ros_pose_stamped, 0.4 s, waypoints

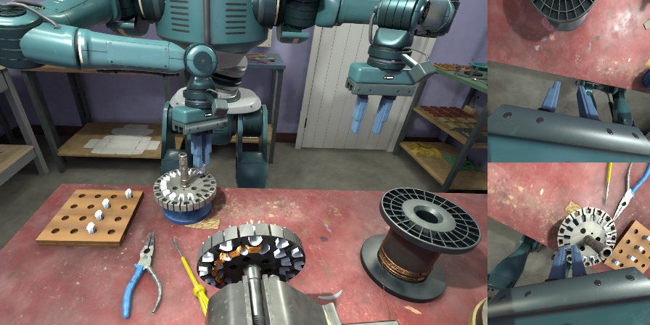R 326 -1 108, 18 0 -98, 70 -70 13, 11. L 332 340 206, -1 1 -100, 0 -100 -1, 33. Base. Camera 844 77 432, -85 3 -53, 0 100 4
right_pose: {position: {x: 0.3262, y: -0.0006, z: 0.1077}, orientation: {x: 0.919, y: 0.383, z: 0.081, w: 0.035}}
right_gripper: {position: 0.0109}
left_pose: {position: {x: 0.3321, y: 0.3404, z: 0.2062}, orientation: {x: -1.000, y: 0.001, z: 0.005, w: 0.004}}
left_gripper: {position: 0.0330}
base: {forward: 0.0000, left: 0.0000, turn_left: 0.000}

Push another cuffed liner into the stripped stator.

right_pose: {position: {x: 0.3255, y: -0.0012, z: 0.0977}, orientation: {x: 0.918, y: 0.387, z: 0.081, w: 0.035}}
right_gripper: {position: 0.0069}
left_pose: {position: {x: 0.3321, y: 0.3405, z: 0.2059}, orientation: {x: -1.000, y: 0.001, z: 0.005, w: 0.004}}
base: {forward: -0.0001, left: 0.0001, turn_left: 0.000}
